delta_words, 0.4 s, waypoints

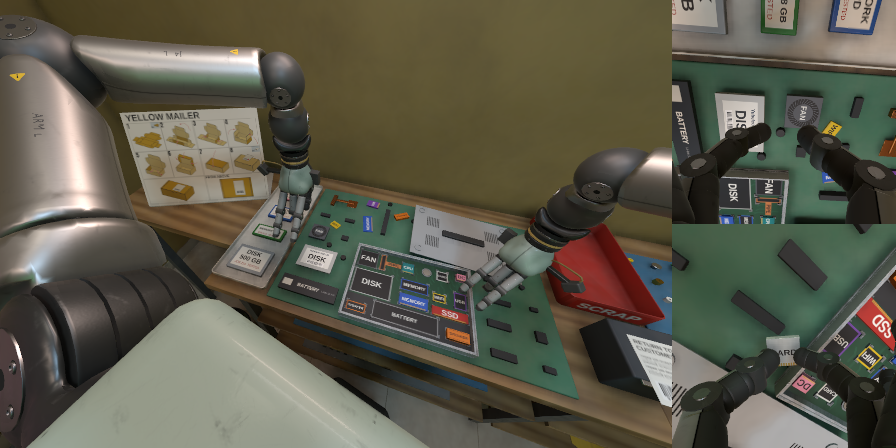R 374 488 248, -14 98 -11, -88 -18 -44, 10, tips 0 -13 144, 23 87 140, 0 15 146, -23 87 141. L -88 418 426, 0 100 0, 32 0 95, 21, tips 0 20 145, 23 -102 130, 0 -18 146, -23 -102 130. Base. Head 30 48. Camera 552, 0 74 67, 100 0 0

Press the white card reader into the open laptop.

R left 22 away 11 tipaway 2 ccw 31 tipright 2 close 10t500503499i500500500m500495499r500500500 L right 0 close 1t500500500i500498499m500500500r500498499 B500500500
